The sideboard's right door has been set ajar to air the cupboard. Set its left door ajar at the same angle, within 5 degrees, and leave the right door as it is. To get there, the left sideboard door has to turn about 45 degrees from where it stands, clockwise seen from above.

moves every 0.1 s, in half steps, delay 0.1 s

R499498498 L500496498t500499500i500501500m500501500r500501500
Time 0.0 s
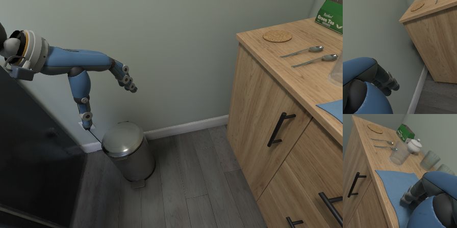C546 R580573272500600500560500580154t526483696i537667699m507668700r478668694e535408206 L438583352500600500440500420154t526517696i537333699m507332700r478331694e393412311

L503498497500500498500t500491502i500509501m500509500r500509500
L507498498499498496500t500489502i500513501m500512500r500512500
L516502494498496491500t500484501i500514501m500512500r500512500
R500496498 L527504492497492485500t500488500i500512500m500512500r500512500
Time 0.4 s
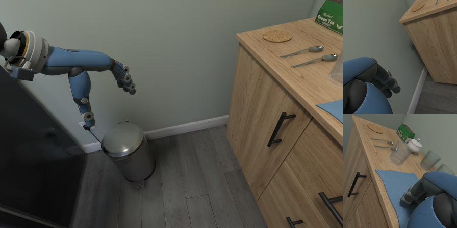C546 R580573272500600500560500580154t526483696i537667699m507668700r478668694e535408206 L439583352502600499441501419134t527505699i537347700m507344700r478343694e392413312

L542508487497488479500t500491499i500511500m500512500r500512500
L558512483494484472500t500489500i500511500m500512500r500512500
L574518477494482466500t500488500i500511500m500512500r500512500
L585522473493482461500t500488500i500511500m500512500r500512500
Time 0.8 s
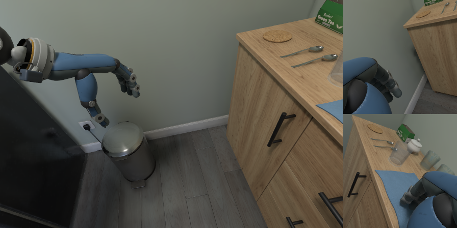C546 R580573272500600500560500580154t526483696i537667699m507668700r478668694e535408206 L446585350513599498447505416109t527493698i537359700m507357700r478356694e389416316

L596524470491480459500t500490500i500511500m500512500r500512500
L601526467491480459500t500490500i500512500m500512500r500512500
L605528464492480457500t500490500i500512500m500512500r500512500
L608530462492480457500t500491500i500512500m500512500r500512500
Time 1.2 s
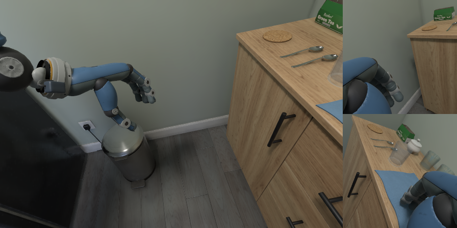C546 R580573272500600500560500580154t526483696i537667699m507668700r478668694e535408206 L466590345537593496460512409077t527478698i537376700m507374700r478374694e387434327

L610530461492480457500t500491500i500505500m500510500r500510500
L612530461492480457500t500491500i500505500m500505500r500505500
L615530460492480457500t500499500i500503500m500501500r500503500
L617532460492480457500t501489498i500511498m500504499
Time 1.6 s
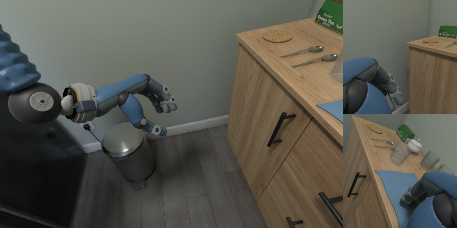C546 R580573272500600500560500580154t526483696i537667699m507668700r478668694e535408206 L485595339558582498474516405059t527468698i537384700m507383700r478383694e392454333

L617532460492480457500t500499500i500502500m500501500
L616534462492480457500t500488498i500506499m500504499
L614532464492480457500t499502501i500495501m500499501
L613532465492480457500
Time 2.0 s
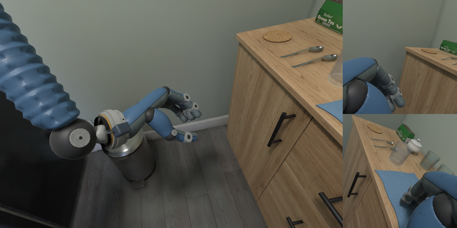C546 R580573272500600500560500580154t526483696i537667699m507668700r478668694e535408206 L503599334573569502488516402048t527462697i537389699m507386699r478384694e399471334

L611532467492480457500
L608532470492480457500
L605530476491478459500
L600528479491478459500
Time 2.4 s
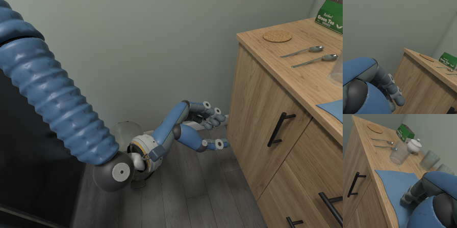C546 R580573272500600500560500580154t526483696i537667699m507668700r478668694e535408206 L524604330588547509504512401055t526465698i537385700m507384700r478384694e412499327

L594526484491480459500
L587524488493480461500
L574520493494482466500
L559516496494484472500
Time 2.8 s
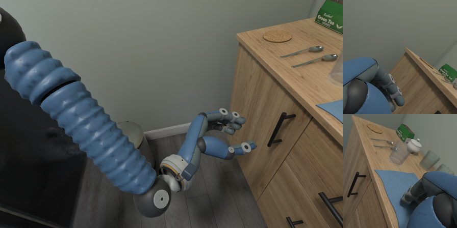C546 R580573272500600500560500580154t526483696i537667699m507668700r478668694e535408206 L540608329594528518517505402055t526465698i537385700m507384700r478384694e421517317

L542510498495488478500
L527504500495492485500
L515502499498496491500
hold
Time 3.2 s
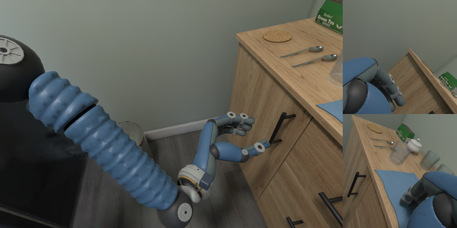C546 R580573272500600500560500580154t526483696i537667699m507668700r478668694e535408206 L546609329596518523523500403055t526465698i537385700m507384700r478384694e425526310

L502496499
hold
hold
hold
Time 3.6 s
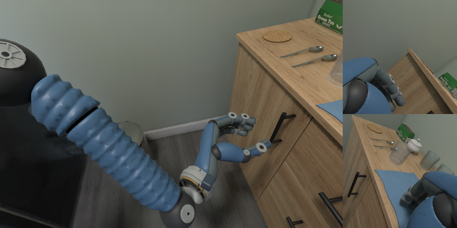C546 R580573272500600500560500580154t526483696i537667699m507668700r478668694e535408206 L546609329596518523523500403055t526465698i537385700m507384700r478384694e425526310

hold
L496494499
hold
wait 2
Lt500498500i500501500m500502500r500501500
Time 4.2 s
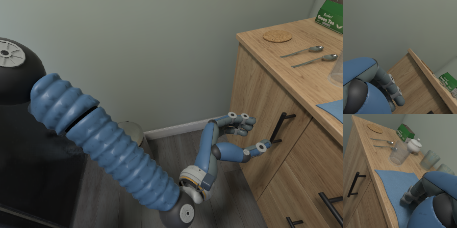C546 R580573272500600500560500580154t526483696i537667699m507668700r478668694e535408206 L546609329596518523523500403055t526465698i537385700m507384700r478384694e425525310

L504496501t500494500i500505500m500506500r500505500
L514498503
L529502509t500495500i500505500m500506500r500505500
L544506513t500496500i500505500m500506500r500505500
L557508518t500496500i500505500m500506500r500505500
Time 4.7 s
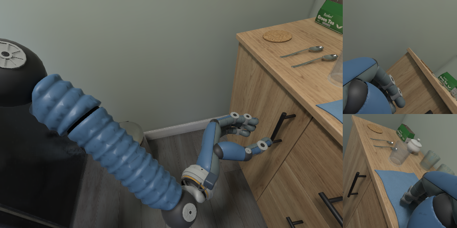C546 R580573272500600500560500580154t526483696i537667699m507668700r478668694e535408206 L549609330596517523523500403043t526459698i537390700m507391700r478389694e427527308

L566510518t500496500i500505500m500506500r500505500
L566508518498498500500t500495500i500505500m500506500r500505500
L560506514t500495500i500505500m500506500r500505500
L547504511t500495500i500505500m500506500r500505500
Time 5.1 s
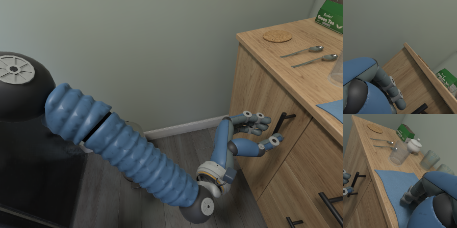C546 R580573272500600500560500580154t526483696i537667699m507668700r478668694e535408206 L559611333596516523523500403032t527455698i537396700m507398700r478395694e431529302

L531502507t500495500i500506500m500506500r500505500
L516498504t500495500i500506500m500506500r500505500
Lt500495500i500506500m500506500r500505500
Lt500495500i500506500m500506500r500505500
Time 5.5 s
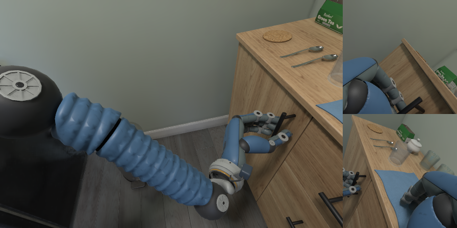C546 R580573272500600500560500580154t526483696i537667699m507668700r478668694e535408206 L566612335596517523524500403017t527448698i537404700m507407700r478402694e435532297

Lt500495500i500506500m500501499r500505500
Lt500495500i500506500r500505500
Lt499495500i500506500m500500499r500505500
Lt499495500i500506500r500500499
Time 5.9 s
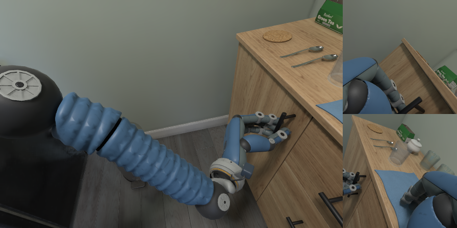C546 R580573272500600500560500580154t526483696i537667699m507668700r478668694e535408206 L566612335596517523524500403007t527442698i537411700m507408700r478407694e435531297

Lt500495500i500502500r500499499
Lt501494498i500505498m500502499r500502499
Lt502483494i500512495m500506498
L494496499t503472489i499520492m500510496r500504499
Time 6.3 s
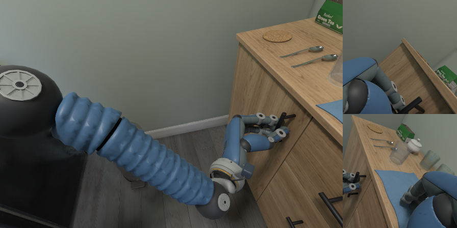C546 R580573272500600500560500580154t526483696i537667699m507668700r478668694e535408206 L566612335596517523524500403001t527438698i537413700m507409700r478407694e435531297

L488496497500502500500t503469487i499520491m500510495r501506498
L480496497500504500500i499520492
L472498497500506500500m501506497r501507497
L466498498500508500500
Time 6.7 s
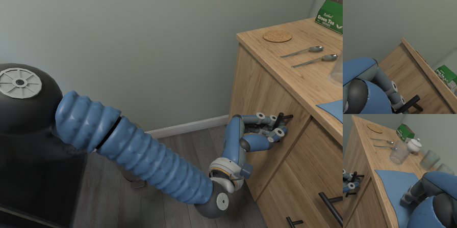C546 R581573272500600500560500580154t526483696i537667699m507668700r478668694e535408206 L566612335596517522522500403000t527433696i538416699m507413698r478407694e435531298

L457498498498510500500t503474489
L447498500498512500500
L436498501498516500500
L420498506498520500500
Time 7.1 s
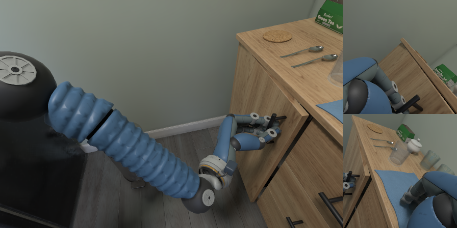C546 R580573272500600500560500580154t526483696i537667699m507668700r478668694e535408206 L560612335597517517517501401000t527433696i538416699m508413698r478407694e431529303

L405498510498524500500t503472489m500505498
L394498514498528500500m500504498r501505498e416468575
L388498520498532500500m500502499
L391500525499532498500i497520492
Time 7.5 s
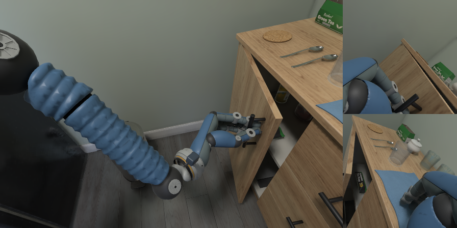C546 R580573272500600500560500580154t526483696i537667699m507668700r478668694e535408206 L545612336598518505505500400000t526432696i538416699m508416697r478408693e421523314

L392500530499534498500r500505498
R498496500 L393500534498532500500
L392500540500532502500t505473488m500505498r500504499
L393500544500532502500
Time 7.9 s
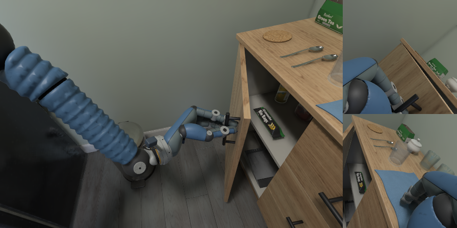C546 R580573272500600500560500580154t526483696i537667699m507668700r478668694e535408205 L528612340598516486486500401000t525432696i535415700m508416697r478408693e407517325

L394502549500532502500
L397502553498532501500r500505498
L400502556500532502500
L406502558500530502500
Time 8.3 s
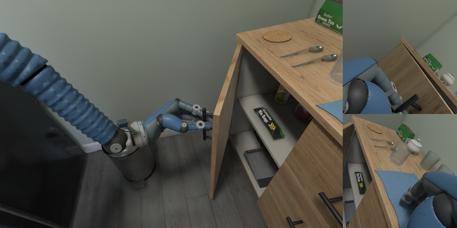C546 R580573272500600500560500580154t526483696i537667699m507668700r478668694e535408206 L510612348593516467466500406000t525432696i535415700m507417697r478408693e393510332

L414502558500528502500t505472488
L425502554500524502500r501504499
L437502547500520502500i500521491
L455502534501514502500
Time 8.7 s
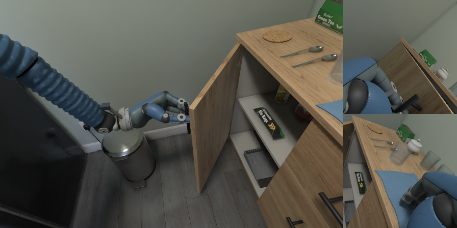C546 R580573272500600500560500580154t526483696i537667699m507668700r478668694e535408206 L497612357587516453452501412000t525432696i535415700m507417697r478408694e388511333

L470502524501510504500
L481500512
hold
hold
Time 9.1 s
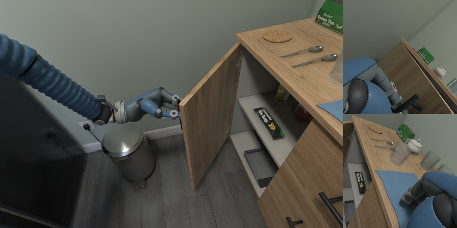C546 R580573272500600500560500580154t526483696i537667699m507668700r478668694e535408206 L493612360584516449448500415000t525432696i535416700m507417697r478408694e388511333

hold
hold
L500496498500500500500
hold
Li500521491
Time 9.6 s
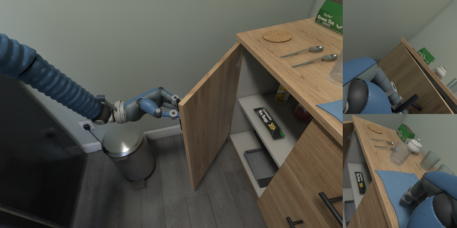C546 R580573272500600500560500580154t526483696i537667699m507668700r478668694e535408206 L492612360584516449448500415000t525432696i535416700m507417697r478408694e388511333

hold
L499496498500500500500
Lr500504499
Lt505473488
Li501520492
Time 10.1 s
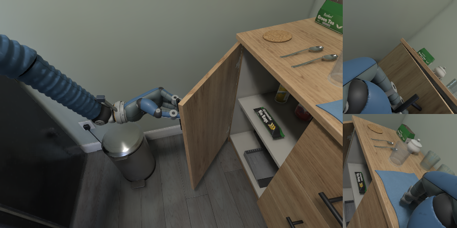C546 R580573272500600500560500580154t526483696i537667699m507668700r478668694e535408206 L492612360585516449448501414000t525432696i535416700m507417697r478409694e388512333

Lt503482492i501513495m500503499r500503499
L500498498t500497497i500502499m500501499r500501500
L501500496501500502500t498504499i499496501m500499500r500499500
Lt498505499i499494501m500497500r500497500
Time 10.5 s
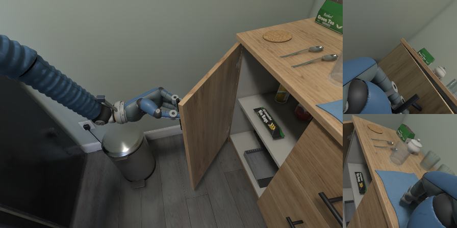C546 R580573272500600500560500580154t526483696i537667699m507668700r478668694e535408206 L492613360584516449448501415000t525434695i537415700m507417697r478408694e388512333

Lt499505500i500493501m500496500r500496500
L500496498500500502500t500505501i500493500m500495500r500496499
Lt501514502i500483500m500484501r500488499
Lt502522502i500478500m500481501r501488499
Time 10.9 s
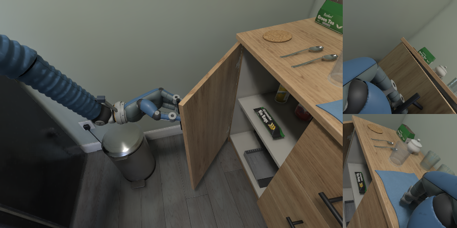C546 R580573272500600500560500580154t526483696i537667699m507668700r478668694e535408206 L492613360584517449448500414004t524439695i537408700m507411697r478404694e388512333

L499496498t502528502i500479500m500476502r501482500
Lt502531501i500479500m500477502r500478500
Lt501523500i500487500r499484500
Lt500508500r499492500
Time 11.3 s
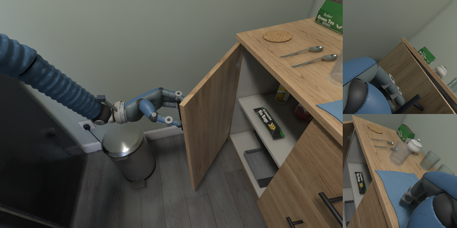C546 R580573272500600500560500580154t526483696i537667699m507668700r478668694e535408206 L492613360584517449448500415071t526476698i537378700m507380700r478377694e388511333

Lt500498500
Lt500495501i500501500
L500496498i500501499
hold
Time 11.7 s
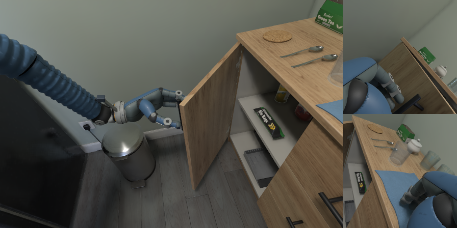C546 R580573272500600500560500580154t526483696i537667699m507668700r478668694e535408206 L492613360584517449448500415071t526474698i537377700m507378700r478376694e388511333

L500496500t500499500
L496496501
L491494504
L479492509
L468490515
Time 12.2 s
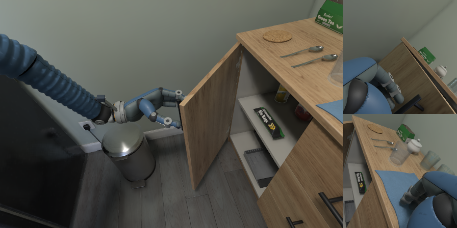C546 R580573272500600500560500580154t526483696i537667699m507668700r478668694e535408206 L492613361584517449448500415070t527473698i537377699m507378700r478376694e387511333

L454490520
L441490523
L426490523
L412492524
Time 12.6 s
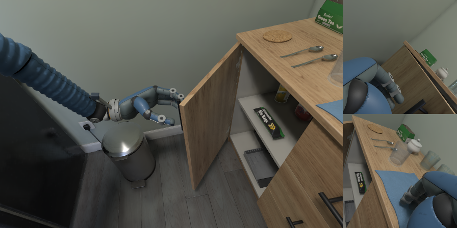C546 R580573272500600500560500580154t526483696i537667699m507668700r478668694e535408206 L486612364584517449448500414070t527473698i537377699m507378700r478376694e384510334

L403494520
L402496514
L410500507
L421500502e459516500
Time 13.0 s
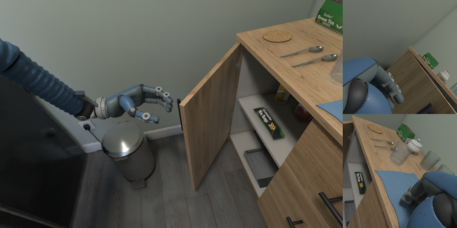C546 R580573272500600500560500580154t526483696i537667699m507668700r478668694e535408206 L469612368584517449448500414070t527473698i537377699m507378700r478376694e375509336

L435502497
L450502496
L464500495
L476498496
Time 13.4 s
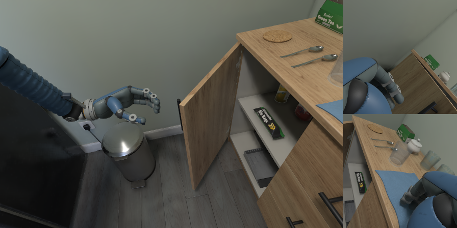C546 R580573272500600500560500580154t526483696i537667699m507668700r478668694e535408205 L459612368585517449449500414070t527473698i537377699m507378700r478376694e370509336

hold
hold
hold
hold
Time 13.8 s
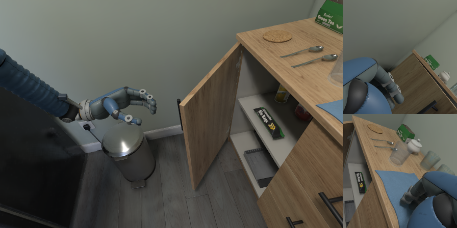C546 R580573272500600500560500580154t526483696i537667699m507668700r478668694e535408205 L456613368584517449448500414070t527473698i537377699m507378700r478376694e368509336

hold
hold
L501496496
L503496495
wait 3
